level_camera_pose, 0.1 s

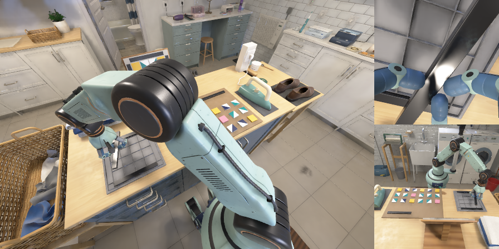R -337 534 264, 0 100 0, -96 0 -27, 18, tips 0 -22 133, 11 10 130, -11 10 130. Base. Camera 601, 0 79 61, 100 0 0
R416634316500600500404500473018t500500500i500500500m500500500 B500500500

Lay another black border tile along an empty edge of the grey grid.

R407637306500600500409500459004t500509496i497495497m502494497
